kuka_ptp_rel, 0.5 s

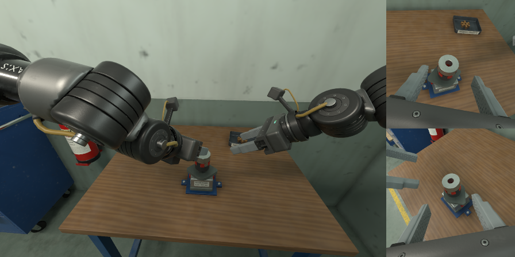R joints 128 57 -99 136 -48 2 -51, 471 -171 263, 49 60 -64, 78 -63 0, 68. L joints 123 11 -91 128 -70 -23 -3, 484 -34 247, 64 -45 -62, -57 -82 0, 72. Torso joints 619. Base. Camera 140 -8 518, 85 -7 -52, -9 -100 0

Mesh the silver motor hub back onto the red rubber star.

END
